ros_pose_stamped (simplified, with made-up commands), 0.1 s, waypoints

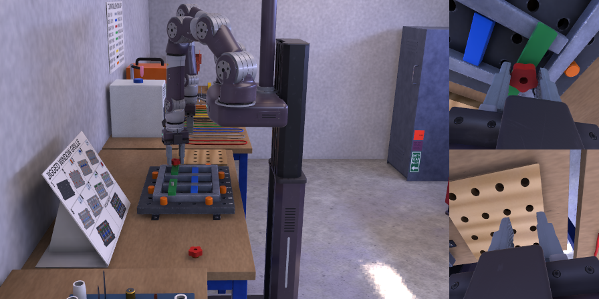R 224 -411 127, 0 0 -100, 0 -100 0, 35. L 270 -59 93, 0 0 -100, 96 29 0, 37. Base. Camera 161 1751 692, -4 -96 -29, -100 4 2
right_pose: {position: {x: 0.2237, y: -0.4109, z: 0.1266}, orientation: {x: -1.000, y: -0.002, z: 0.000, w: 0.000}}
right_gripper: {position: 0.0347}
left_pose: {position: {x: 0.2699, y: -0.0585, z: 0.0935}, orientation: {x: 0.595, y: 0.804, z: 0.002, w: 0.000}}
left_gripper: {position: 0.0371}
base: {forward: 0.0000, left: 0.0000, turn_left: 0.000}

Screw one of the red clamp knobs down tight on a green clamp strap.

right_pose: {position: {x: 0.2235, y: -0.4107, z: 0.1267}, orientation: {x: -1.000, y: -0.002, z: 0.001, w: 0.000}}
left_pose: {position: {x: 0.2693, y: -0.0579, z: 0.0919}, orientation: {x: 0.842, y: 0.540, z: 0.002, w: 0.000}}
left_gripper: {position: 0.0272}
base: {forward: -0.0001, left: 0.0000, turn_left: 0.000}
